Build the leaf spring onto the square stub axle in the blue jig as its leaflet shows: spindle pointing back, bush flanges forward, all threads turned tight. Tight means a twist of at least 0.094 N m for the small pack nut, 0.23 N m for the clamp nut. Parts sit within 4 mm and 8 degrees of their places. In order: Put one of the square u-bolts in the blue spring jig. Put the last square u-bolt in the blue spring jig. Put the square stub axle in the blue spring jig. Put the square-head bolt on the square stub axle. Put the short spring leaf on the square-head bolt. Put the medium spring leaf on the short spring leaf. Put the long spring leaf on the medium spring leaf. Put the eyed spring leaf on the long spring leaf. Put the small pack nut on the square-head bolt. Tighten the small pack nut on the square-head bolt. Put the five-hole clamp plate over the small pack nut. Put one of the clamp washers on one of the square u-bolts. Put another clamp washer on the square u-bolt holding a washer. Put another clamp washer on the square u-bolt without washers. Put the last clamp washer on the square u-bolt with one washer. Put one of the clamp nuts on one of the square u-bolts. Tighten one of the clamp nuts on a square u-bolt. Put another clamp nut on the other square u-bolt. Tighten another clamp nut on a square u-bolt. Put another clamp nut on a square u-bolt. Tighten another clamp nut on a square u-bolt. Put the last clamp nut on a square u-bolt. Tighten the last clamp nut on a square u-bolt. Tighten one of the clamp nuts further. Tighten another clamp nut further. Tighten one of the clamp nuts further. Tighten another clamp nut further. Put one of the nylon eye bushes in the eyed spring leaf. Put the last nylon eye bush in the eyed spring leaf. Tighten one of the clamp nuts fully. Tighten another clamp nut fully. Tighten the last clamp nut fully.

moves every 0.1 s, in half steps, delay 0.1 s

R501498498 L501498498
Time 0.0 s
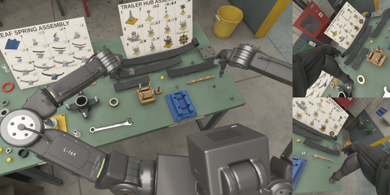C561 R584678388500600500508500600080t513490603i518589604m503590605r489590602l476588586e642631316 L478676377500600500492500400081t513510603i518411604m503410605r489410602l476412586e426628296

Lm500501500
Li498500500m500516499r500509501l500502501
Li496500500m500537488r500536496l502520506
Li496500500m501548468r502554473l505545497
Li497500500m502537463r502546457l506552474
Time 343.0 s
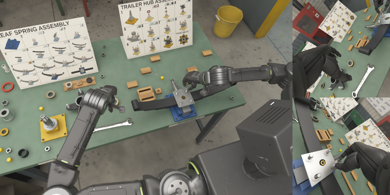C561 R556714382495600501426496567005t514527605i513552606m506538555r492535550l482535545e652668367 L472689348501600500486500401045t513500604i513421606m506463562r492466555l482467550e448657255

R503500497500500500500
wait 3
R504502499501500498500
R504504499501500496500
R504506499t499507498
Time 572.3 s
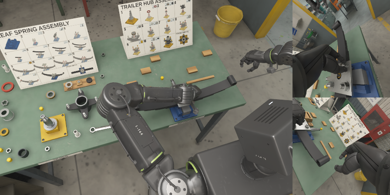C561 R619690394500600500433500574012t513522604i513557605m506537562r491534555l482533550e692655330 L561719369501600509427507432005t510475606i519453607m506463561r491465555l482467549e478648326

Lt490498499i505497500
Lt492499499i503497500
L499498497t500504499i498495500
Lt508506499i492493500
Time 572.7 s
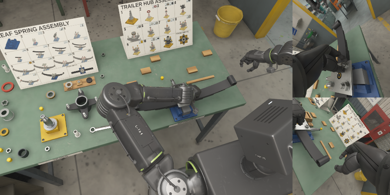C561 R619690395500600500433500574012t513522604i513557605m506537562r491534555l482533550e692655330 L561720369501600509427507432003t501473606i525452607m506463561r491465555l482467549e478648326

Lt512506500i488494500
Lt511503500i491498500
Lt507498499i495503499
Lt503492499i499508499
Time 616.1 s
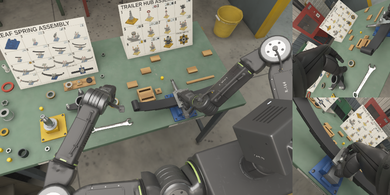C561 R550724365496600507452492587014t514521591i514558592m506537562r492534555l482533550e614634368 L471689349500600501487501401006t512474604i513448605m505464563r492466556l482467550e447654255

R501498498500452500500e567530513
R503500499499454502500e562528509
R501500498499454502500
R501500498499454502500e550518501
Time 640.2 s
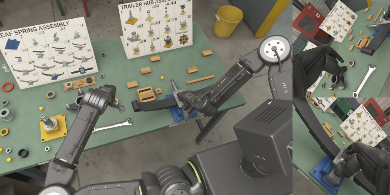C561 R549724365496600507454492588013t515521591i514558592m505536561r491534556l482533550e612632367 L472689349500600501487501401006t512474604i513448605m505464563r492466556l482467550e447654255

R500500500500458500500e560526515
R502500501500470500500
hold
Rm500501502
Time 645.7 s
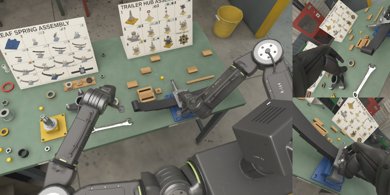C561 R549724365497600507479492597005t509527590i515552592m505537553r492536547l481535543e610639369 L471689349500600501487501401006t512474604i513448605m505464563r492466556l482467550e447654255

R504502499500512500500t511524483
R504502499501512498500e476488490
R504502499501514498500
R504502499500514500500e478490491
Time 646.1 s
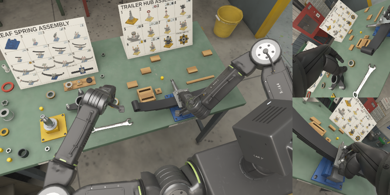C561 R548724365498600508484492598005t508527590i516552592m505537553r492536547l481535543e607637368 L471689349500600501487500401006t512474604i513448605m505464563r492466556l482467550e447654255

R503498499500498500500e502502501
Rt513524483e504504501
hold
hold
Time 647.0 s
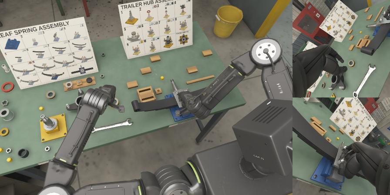C561 R549723365498600508482492598005t508527590i516552593m505537553r492536547l481535543e607636367 L471689349500600501487501401006t512474604i513448605m505464563r492466556l482467550e447654255

R506502500500486500500t500497500i500502500
R504500499500488500500t500497500i500503500
Rt500494501i500505500m500500501r500500501l500500501
Rt503495500i499505499m500499505r500499504l501498502
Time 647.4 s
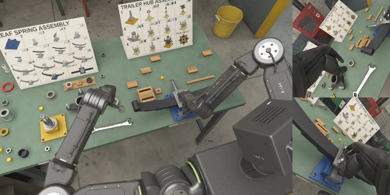C561 R549724365498600508473492596008t509525590i516554593m505537553r492536547l481535543e609636368 L471689349500600501487501401006t512474604i513448605m505464563r492466556l482467550e447654255

Rt504497500i499503499m500498506r500499503l501497503
R503498499t504499500i498500499m500499506r500499504l500499503
R503490499t503500500i499499500m500500505l500499502
R503480499m500501504r500498503
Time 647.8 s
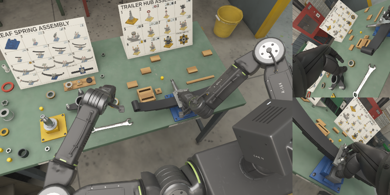C561 R549724365498600508471492595014t512520590i515559592m505536558r492535550l482533546e610636368 L471689349500600501487501401006t512474604i513448605m505464563r492466556l482467550e447654255

R503472499r500499504l500500501
R503468499r500499503l501500501
R503476499
Rr500500501l500500501
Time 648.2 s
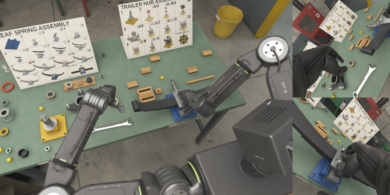C561 R549720365498600508471492595014t514520590i514558592m505537562r492534554l482533547e611633367 L471689349500600501487501401006t512474604i513448605m505464563r492466556l482467550e447654255

Rl500500501
Rl500500501
Rl500500501
R503498499499496502500l500500502
R502490501499484502500e514486496
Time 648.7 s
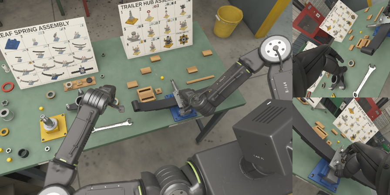C561 R549718365498600508471492595014t514520590i514558592m505537562r492534555l482533549e612632367 L471689349500600501487501401006t512474604i513448605m505464563r492466556l482467550e447654255

R501482503500472500500
R500478506500462500500
R499480510500458500500
R497484516500456500500
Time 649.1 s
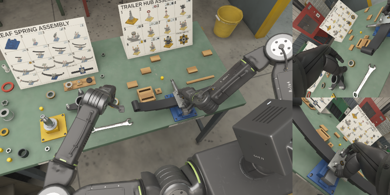C561 R549717365497600507461492592014t514520590i514558592m505537562r492534555l482533550e616629366 L471689349500600501487501401006t512474604i513448605m505464563r492466556l482467550e447654255

R496486520500456500500
R495490522499458502500
R495494523499458502500
R495496523499458502500e542514505
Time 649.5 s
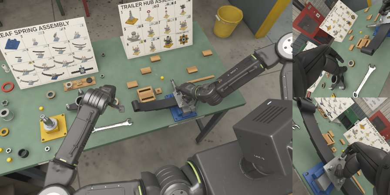C561 R548714369495600506436492576014t514520590i514558592m505537562r492534555l482533550e624628366 L471689349500600501487501401006t512474604i513448605m505464563r492466556l482467550e447654255

R495498523500458500500e540522506
R495500523500458500500e536524507
R495502523500458500500e526518504
R493504521499456502500e514510502
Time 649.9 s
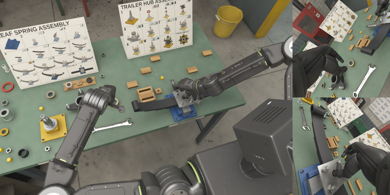C561 R546714372494600504420493560014t514520590i514558592m505537562r492534555l482533550e631631367 L471689349500600501487501401006t512474604i513448605m505464563r492466556l482467550e447654255

R494506519499456502500e502502501
R495510517499456502500e486490498
R495514515500458500500e463472492
R496514511500464500500
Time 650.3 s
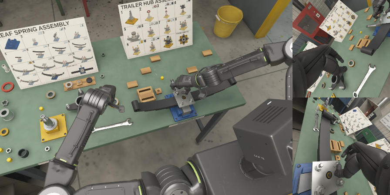C561 R545715377493600502406493533014t514520590i514558592m505537562r492534555l482533550e632631367 L471689349500600501487501401006t512474604i513448605m505464563r492466556l482467550e447654255

R487514508503472503500e476504503
R496510507501478503500e552592529
R507508504500484500500e580616533
R518504504e559582519
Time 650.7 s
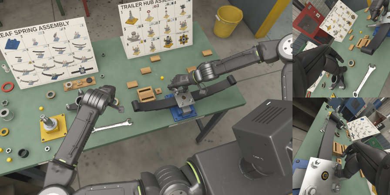C561 R542718378492600501401492515014t514520590i514558592m505537562r492534555l482533550e629632368 L471690349500600501487501401006t512474604i513448605m505464563r492466556l482467550e447654255

R511502499500494500500e521536507
hold
hold
hold
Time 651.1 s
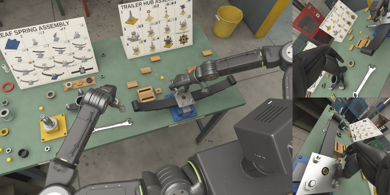C561 R544718379492600500401492510014t514520590i514558592m505537562r492534555l482533550e636642370 L472689349500600501487501401006t512474604i513448605m505464563r492466556l482467550e447654254

hold
R504502499
R505512497
R504522495e501520504
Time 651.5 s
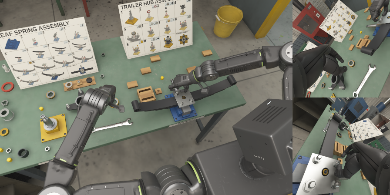C561 R544718379492600500401492510014t514520590i514558592m505537562r492534555l482533550e636642370 L471689349500600501487501401006t512474604i513448605m505464563r492466556l482467550e447654255

R502528494502502501500e500530506
R503524497e505532506
R503516497e505524504
Re499512502
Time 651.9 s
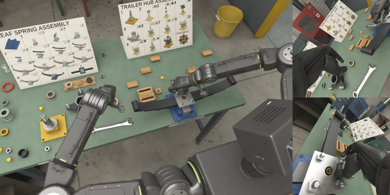C561 R544723379492600501401492510014t514520590i514558592m505537562r492534555l482533550e637646371 L471689349500600501487501401006t512474604i513448605m505464563r492466556l482467550e447654255

hold
R503502497
hold
Rt501505500i501495500
hold
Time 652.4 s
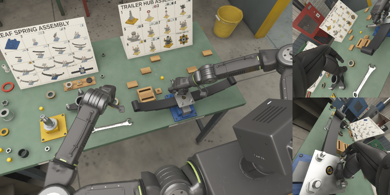C561 R544723379492600501401492511014t514520590i514558592m505537561r492534555l482533550e637648371 L471689349500600501487501401006t512474604i513448605m505464563r492466556l482467550e447654254

Ri501495500
Ri500495500
Rt500497500i500495500
Rt500498500i500499500
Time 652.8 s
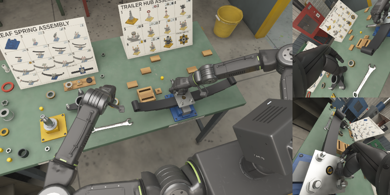C561 R544723379492600501401492511007t514525591i515552592m505537561r492534555l482533550e637648371 L471689349500600501487501401006t512474604i513448605m505464563r492466556l482467550e447654254

Rt501508496i502491494m500499500r500500499l501500499
Rt502519490i504482487m500500498r500500497l501500498
Rt503525485i505478482m500500497
Rt503524486l501500498
Rt503525485i505476482m500500497r500500498l500500498
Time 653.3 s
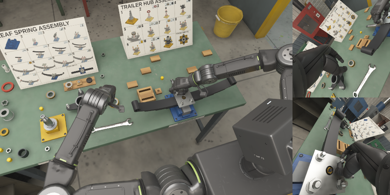C561 R544724379492600501401492511006t515525590i515551591m505537560r492534553l482533549e637648371 L471689349500600501487501401006t512474604i513448605m505464563r492466556l482467550e447654254

Rr500500498
Ri505476481m500500497r500500498l500500498
Rr500500498l500500498
hold
Rm500500498r500500498l500501498
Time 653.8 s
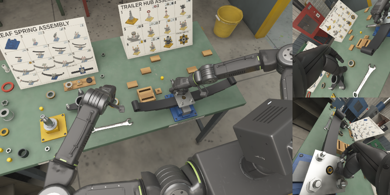C561 R544723379492600501401492511005t515526590i515551592m505537555r492534550l482533546e637648371 L471689349500600501487501401006t512474604i513448605m505464563r492466556l482467550e447654255

hold
hold
Rm500501499r500501499l500501499
hold
hold
hold
Rr499501499
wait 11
R501504496500510500500
R499506496500522500500
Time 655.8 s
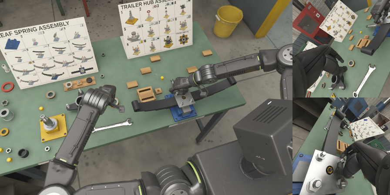C561 R544723379492600501401492511005t515526590i515551592m505538553r491535547l482535543e637648371 L471689349500600501487501401006t512474604i513448605m505464563r492466556l482467550e447654255

R499506496499530502500
R499506496499532502500
R501506496499532502500
R501506498500534500500
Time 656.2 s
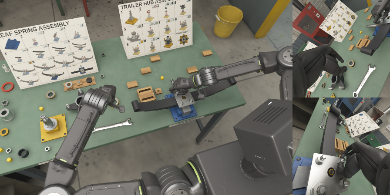C561 R544723378492600502404492526005t513526590i516551592m505538553r491535547l482535543e638651371 L472689349500600501487501401006t512474604i513448605m505464563r492466556l482467550e447654255

R501506498500534500500
R501506498500534500500
R501506498500534500500e489522503
R501506498500534500500t506524484r500501500l500500499
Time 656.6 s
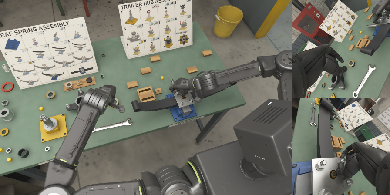C561 R544723379492600504410492542005t512526590i516551592m505538553r491535547l482535543e640656371 L471689349500600501487501401006t512474604i513448605m505464563r492466556l482467550e447654255

R501506498500532500500
R501506498500532500500
R501506498500534500500
R501506498500534500500
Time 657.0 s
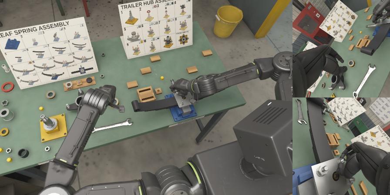C561 R544723379493600505421491561005t511526590i516551592m505538553r491536547l481535542e638659372 L471689349500600501487501401006t512474604i513448605m505464563r492466556l482467550e447654255

R501506498500534500500t508524483
R503506499500534500500
R503506499500534500500e470506503
R503506499500534500500
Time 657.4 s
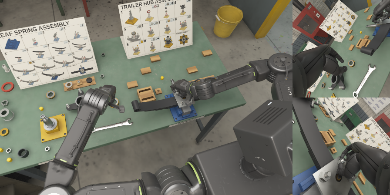C561 R544723378494600506435491575005t511526590i516551592m505538553r491536547l481535542e634662372 L471689349500600501487501401006t512474604i513448605m505464563r492466556l482467550e447654255

R503506497498534499500e463494503
R503506497498532499500e463486505
R503506499500526500500
R503506499501520498500e470484501
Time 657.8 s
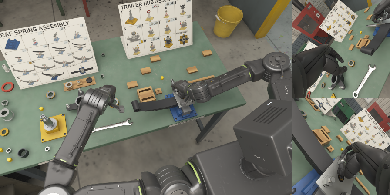C561 R544723378495600507451492587005t509527590i516552592m505538553r491536547l481535542e629660373 L471689349500600501487501401006t512474604i513448605m505464563r492466556l482467550e447654255

R504506499500516500500t512524483i505475481
R504506499500514500500e479488500
R504506499500512500500
R504506499499514497500e479488500
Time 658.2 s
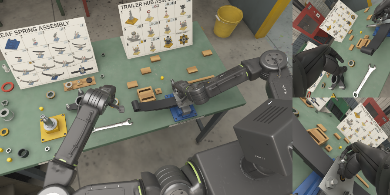C561 R544723378496600508459491591005t509527590i516552592m505538553r491536547l481535542e626658373 L471689349500600501487501401006t512474604i513448605m505464563r492466556l482467550e447653255

R504506499499520497500e471482499
R505506497500526500500e461474498
R507506498500526500500
R507506498500520500500e471486497
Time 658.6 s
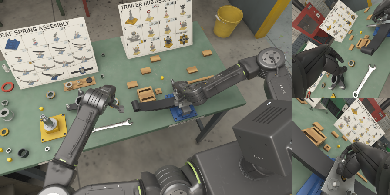C561 R544723378497600508469492595006t512526591i516551592m505538553r491536547l481535542e621655373 L471689349500600501487501401006t512474604i513448605m505464563r492466556l482467550e447653255

R511504497498514499500t499516489i506476481
R514500488500512500500t497505503i505478483e482488496
R514498483500512500500t497501507i505479484e482490496
R513500485501512498500t497501505i505479483e480486496
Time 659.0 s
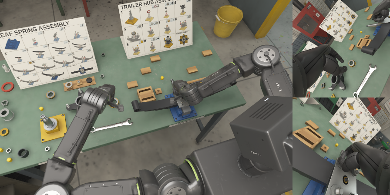C561 R543724380498600508479492597000t521550576i516542589m505538553r491536547l481535542e617652373 L471690350500600500487500401006t512474604i513448605m505464563r492466556l482467550e447653254

R516502488501518498500t498502503i505479482e471476493
R515502492500524500500t495491510i501495498m500500501l500500501e459466489
R515500498500532500500t493486512i499503502m500499503r500499503l500499503e450456484
R517502499500532500500m500499506r500498505l501499505e451460482
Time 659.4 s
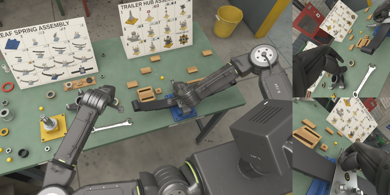C561 R542724378499600508488492599000t522549579i517539590m505538553r491536547l481535542e612648371 L471689349500600501487501401006t512474604i513448605m505464563r492466556l482467550e447654254

R517502499500524500500t494491510i501498498m500499506r500498505l501499505e466474487
Rt497502503i503486488m500500503r500499502l501500502
Rt499506500i504483484m500500501r500500499l500500499
Rt498504502i503485487m500501499r500500498
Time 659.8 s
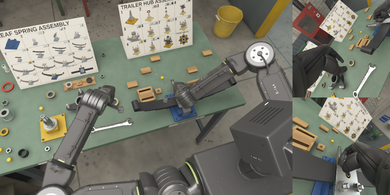C561 R543723378500600508503492600000t519547581i517541592m505536557r491534552l482534548e606642369 L471689349500600501487501401006t512474604i513448605m505464563r492466556l482467550e447653255

Rt498498506i502491493m500500498r500500498l500500498
Rt498497507m500500498r500500498l500501498
R507498498500500500500t498496507i502493495m500500498r500501498
R507498498t497494508i501495497m500500498r500501498l500501498
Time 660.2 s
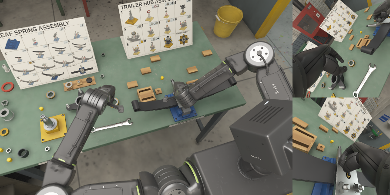C561 R542724378500600508503492600000t518547580i516541591m506537555r491534550l482534545e605642369 L471690349500600500487501401006t512474604i513448605m505464563r492466556l482467550e447653255

Rt497491509i500499498m500500498r500501498
Ri500499498m500501500r500501499
Rm500500503r500500501l501499501
R511500499m500501503l501500501
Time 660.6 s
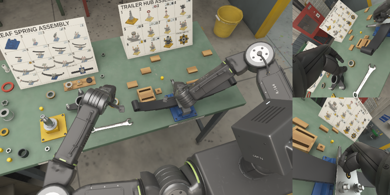C561 R542724378500600508503492600000t518546581i516542592m506537553r492535548l481535543e605643369 L471689349500600501487501401006t512474604i513448605m505464563r492466556l482467550e447654255

R518500502t497488509i500503499m500499504r500499503e504492499
R524502503t497481509i499510499m500499504r500500503l501498503e505484497
R526502504t497476509i498515499m499501504r500499503l500499505e505486497
Rt497479509i498517499m499500506r500498503l500499503
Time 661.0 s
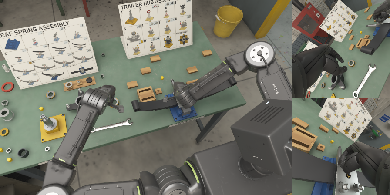C561 R542724378499600508502492600000t517545581i516542592m506537556r492535550l482535545e605641369 L471690349500600501487501401006t512474604i513448605m505464563r492466556l482467550e447654255

R522502503498500499500t498483508i497515500m500500506r500498503
R518502502498498499500t499493502i498510500r500499502l500500501e499490497
Ri500502500m500500504
Ri500498501m500500501r500501501
